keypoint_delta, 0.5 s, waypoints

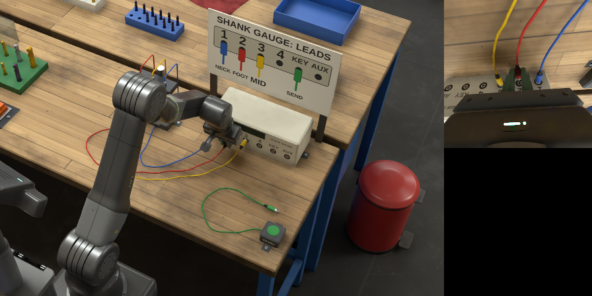R 56 1581 1369, 16 94 30, -89 0 46, 12. Base. Camera 1629, 2 76 65, 100 -3 0

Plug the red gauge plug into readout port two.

R509499519490500506512500494 B500500500
